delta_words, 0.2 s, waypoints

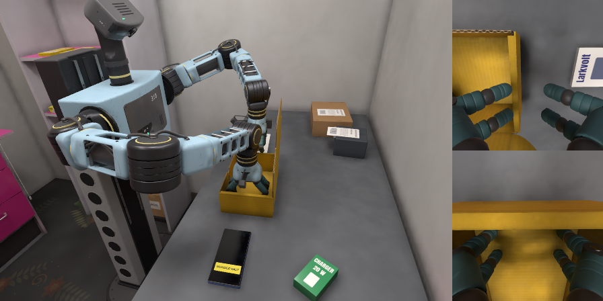R 31 545 641, 0 100 0, -97 0 23, 80, tips 18 -49 132, 19 47 132, -19 47 132, -19 -46 132. L 79 485 828, 1 100 1, 23 -2 97, 35, tips 19 26 110, 19 -26 110, -19 -26 110, -19 25 110. Base. Camera 1342, -4 50 87, 100 7 0

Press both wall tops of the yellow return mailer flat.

R down 6 near 1 tipaway 0 open 7t500497499i500504500m500504500r500496500 L right 2 down 9 away 6 tipaway 0 open 1t500500499i500500500m500500499r500500500 B500500500
